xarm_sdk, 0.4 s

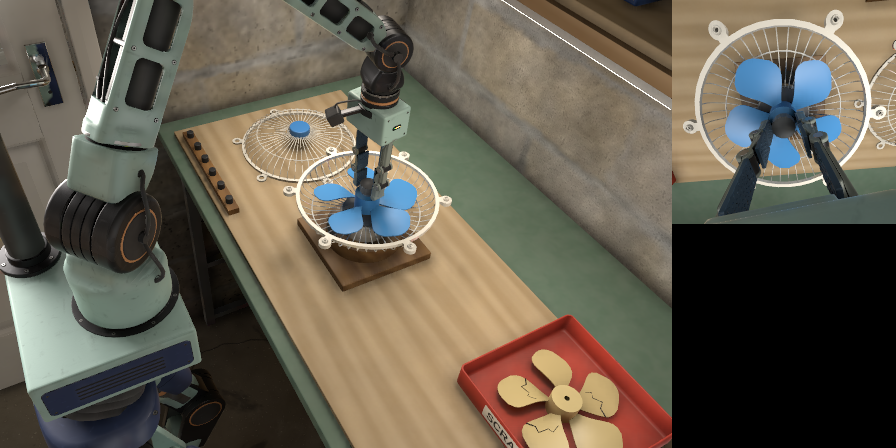R 497 100 173, 0 1 -100, -19 98 1, 38. Base. Camera 7 -619 913, 36 61 -70, 88 -47 5
arm.set_servo_cartesian([497.0, 99.5, 172.6, 179.5, 0.1, -169.2])
arm.set_gripper_position(232)
base.move(0.0, 0.0, 0.0)

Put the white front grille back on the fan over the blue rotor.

arm.set_servo_cartesian([497.0, 99.5, 182.8, 179.6, 0.2, -169.7])
arm.set_gripper_position(283)
base.move(-0.1, -0.2, 0.0)
